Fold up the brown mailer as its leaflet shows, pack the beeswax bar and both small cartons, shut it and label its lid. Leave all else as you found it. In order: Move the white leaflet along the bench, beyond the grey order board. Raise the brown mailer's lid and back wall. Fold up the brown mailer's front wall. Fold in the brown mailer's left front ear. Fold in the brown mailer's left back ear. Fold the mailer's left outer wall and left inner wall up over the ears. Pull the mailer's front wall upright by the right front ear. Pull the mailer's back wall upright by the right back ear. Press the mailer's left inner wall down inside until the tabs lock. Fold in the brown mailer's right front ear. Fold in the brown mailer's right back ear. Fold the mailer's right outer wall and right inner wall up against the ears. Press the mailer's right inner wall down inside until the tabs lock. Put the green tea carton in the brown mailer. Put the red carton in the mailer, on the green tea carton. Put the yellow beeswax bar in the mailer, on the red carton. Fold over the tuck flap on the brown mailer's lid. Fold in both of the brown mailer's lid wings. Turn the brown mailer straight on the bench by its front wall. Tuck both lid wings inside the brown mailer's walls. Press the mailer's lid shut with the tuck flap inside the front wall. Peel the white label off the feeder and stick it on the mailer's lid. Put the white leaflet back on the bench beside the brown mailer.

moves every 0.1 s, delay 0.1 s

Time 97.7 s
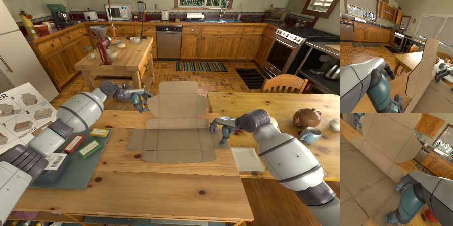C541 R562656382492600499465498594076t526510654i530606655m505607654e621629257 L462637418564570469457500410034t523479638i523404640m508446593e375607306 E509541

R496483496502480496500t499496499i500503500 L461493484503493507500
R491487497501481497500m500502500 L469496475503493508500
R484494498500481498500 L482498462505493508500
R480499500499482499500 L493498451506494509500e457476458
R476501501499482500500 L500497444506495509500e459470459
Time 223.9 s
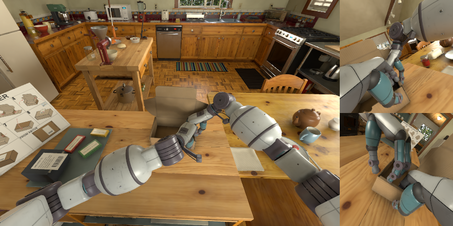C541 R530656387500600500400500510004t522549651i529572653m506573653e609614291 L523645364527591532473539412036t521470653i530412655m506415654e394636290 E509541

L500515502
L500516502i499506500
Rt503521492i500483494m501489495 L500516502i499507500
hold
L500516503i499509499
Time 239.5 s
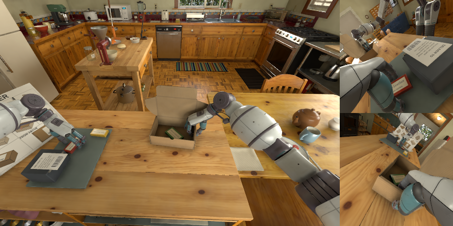C541 R530656386500600500400500510003t521547652i529571654m505570651e608613291 L365658368501600500402501521075t521490653i530395655m506395654e333571273 E509541

hold
hold
L499504500t500496500i500501500m500502500
L499502500t500493500i500504500m500505500
hold
Li500504500m500505500
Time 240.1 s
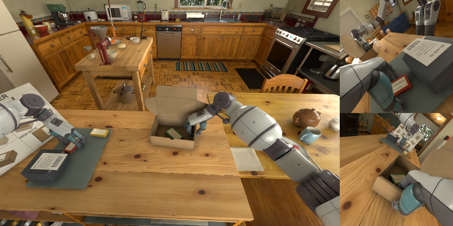C541 R530656386500600499400500510003t521547652i529571654m505570651e609613290 L365658367500600500402500521072t521489653i530396655m506398654e333571272 E509541

Li500505500m500505500
L501502500m500505500
Li500505500m500499500
Li500505500m500498500
Lt500494500i500505500
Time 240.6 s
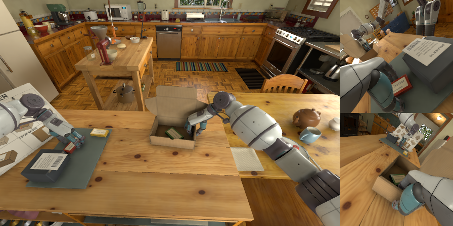C541 R530655386500600499400500510003t521547652i529571654m505570651e609613290 L365658367501600500402501521066t521488653i530402655m506402655e333571272 E509541

Li500506500
Lt500494500i500506500
Lt500494500i500501500
hold
Lt500494500
hold
Lt500494500
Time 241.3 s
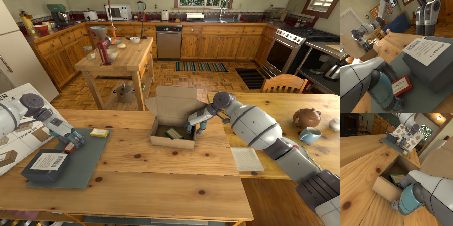C541 R530655386500600499400500510003t521547652i529571654m505570651e609613290 L365658367501600500402501521063t521486653i530405655m506401655e333571273 E509541

hold
L501502500
L501501500
Lt500498500i500502500
Lt501492500i500506499m500503500
Lt501485499i500510498m500505499
Lt501481498i500511498m500506499
hold
Lt501484498i500510499m500506500
hold
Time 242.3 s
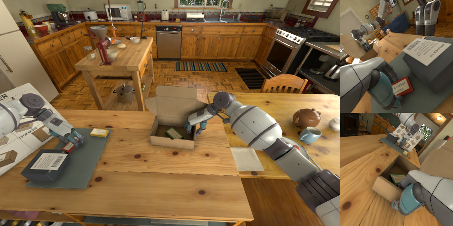C541 R530655386500600499400500510003t521547652i529571654m505570651e609613290 L365658367501600500402501521048t521478653i530412654m506406654e334571272 E509541

Lt501485498i499512498m500504500
Lt501483497i499513497m500504499
Lm500504499
Rt499521492m502488494 L500498500t502482497
L500481500
L500460500
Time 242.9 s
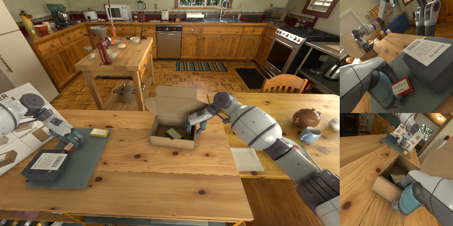C541 R530656386500600499400500510003t521547652i529571654m506570651e609613290 L365657367501600500402501521045t521477653i530413654m506410654e334571272 E509541

L500448499
L502449498
L506454500499499500500
L512461501499497500500
L528476504499493499500e498491498
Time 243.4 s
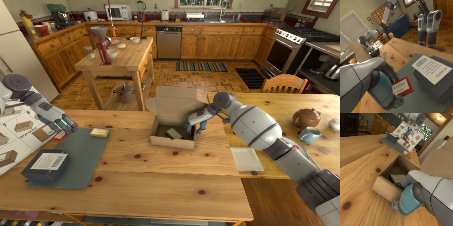C541 R530655386500600500400500510003t521547652i529571654m506570651e609613291 L366634367501600500402501521045t521477653i530413654m506410654e331563269 E509541

L543489505500490499500
L552498506500488499500
L554500507500487499500
L556501507500487499500
L556502507500487499500
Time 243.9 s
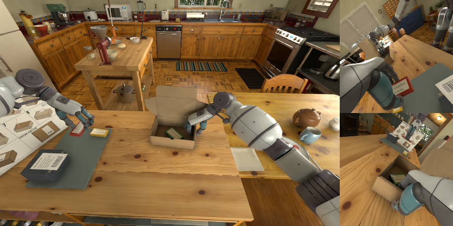C541 R530655386500600500400500510003t521547652i529571654m506570651e609613290 L387627370501600500400501503045t521477653i530413654m506410654e331561269 E509541

L556502507501487499500
L556501507501486499500e506507511
L557501506501486499500
L556500507501487499500
L556502506501487499500
